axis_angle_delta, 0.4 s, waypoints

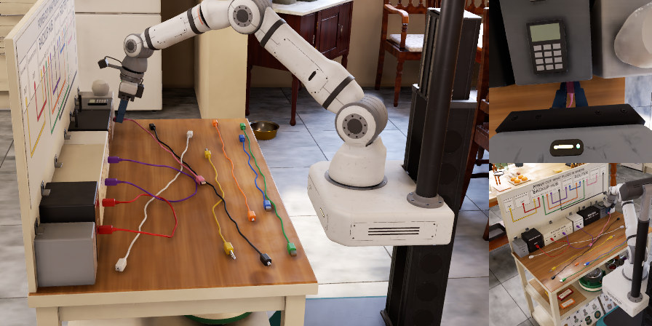R 693 -351 811, 28 1 -96, 2 -100 0, 14. Base. Camera 555 1654 1471, -11 -92 -37, -99 11 3

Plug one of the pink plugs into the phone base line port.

position: 0.8 0.0 0.0; rotation: -0.22 -0.52 -0.82 0.6; gripper: 0.0
base: 0.0 0.0 0.0
